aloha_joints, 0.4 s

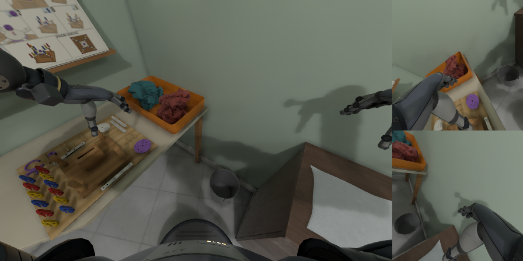R joints -26 76 70 125 88 -98 22, 362 -440 319, 0 0 -100, 100 0 0, 96, tips 15 -12 123, 21 106 124, 4 106 125, -13 107 122, -28 104 102. L joints 75 78 -48 130 92 -79 23, 419 260 284, 0 0 -100, -87 50 0, 96, tips 15 12 123, 21 -106 124, 4 -106 125, -13 -107 122, -28 -104 102. Torso joints 641. Base. Head 0 49. Camera 128 -1 569, 66 0 -75, 0 -100 0
[1.309, 1.359, -0.831, 2.266, 1.598, -1.377, 0.398, 1.00, 0.015, 0.012, 0.123, 0.021, -0.106, 0.124, 0.004, -0.106, 0.125, -0.013, -0.107, 0.122, -0.028, -0.104, 0.102, -0.459, 1.331, 1.214, 2.174, 1.538, -1.710, 0.382, 1.00, 0.015, -0.012, 0.123, 0.021, 0.106, 0.124, 0.004, 0.106, 0.125, -0.013, 0.107, 0.122, -0.028, 0.104, 0.102, 0.641, 0.000, 0.000, 0.000, 0.000, 0.853]

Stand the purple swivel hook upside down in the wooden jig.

[1.308, 1.361, -0.831, 2.267, 1.599, -1.375, 0.397, 1.00, 0.015, 0.012, 0.123, 0.021, -0.106, 0.124, 0.004, -0.106, 0.125, -0.013, -0.107, 0.122, -0.028, -0.104, 0.102, -0.460, 1.332, 1.213, 2.177, 1.538, -1.710, 0.384, 1.00, 0.015, -0.012, 0.123, 0.021, 0.106, 0.124, 0.004, 0.106, 0.125, -0.013, 0.107, 0.122, -0.028, 0.104, 0.102, 0.641, 0.037, 0.004, 0.231, 0.000, 0.853]
